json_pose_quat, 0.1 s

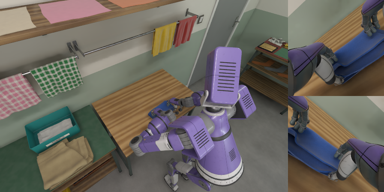R 403 -86 48, 10 1 -99, 99 11 10, 52, tips 15 14 125, 21 80 126, 4 80 125, -13 80 122. L 391 72 48, 10 0 -99, -99 1 -10, 52, tips 15 -13 124, 21 -80 125, 4 -80 125, -13 -81 121. Base. Camera -60 556 1052, 53 -39 -75, -57 -82 2
{"right": {"position": [0.403, -0.086, 0.048], "rotation": [0.035, 0.666, 0.745, 0.037], "gripper": 0.052, "thumb": [0.015, 0.014, 0.125], "index": [0.021, 0.080, 0.126], "middle": [0.004, 0.080, 0.125], "ring": [-0.013, 0.080, 0.122]}, "left": {"position": [0.391, 0.072, 0.048], "rotation": [0.037, -0.703, 0.709, -0.036], "gripper": 0.052, "thumb": [0.015, -0.013, 0.124], "index": [0.021, -0.080, 0.125], "middle": [0.004, -0.080, 0.125], "ring": [-0.013, -0.081, 0.121]}, "base": [0.000, 0.000, 0.000]}

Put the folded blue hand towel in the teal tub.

{"right": {"position": [0.399, -0.085, 0.048], "rotation": [0.023, 0.669, 0.742, 0.028], "gripper": 0.059, "thumb": [0.015, 0.010, 0.125], "index": [0.021, 0.084, 0.126], "middle": [0.004, 0.083, 0.125], "ring": [-0.013, 0.084, 0.122]}, "left": {"position": [0.387, 0.072, 0.049], "rotation": [0.026, -0.704, 0.710, -0.022], "gripper": 0.059, "thumb": [0.015, -0.010, 0.124], "index": [0.021, -0.083, 0.125], "middle": [0.004, -0.084, 0.125], "ring": [-0.013, -0.084, 0.121]}}
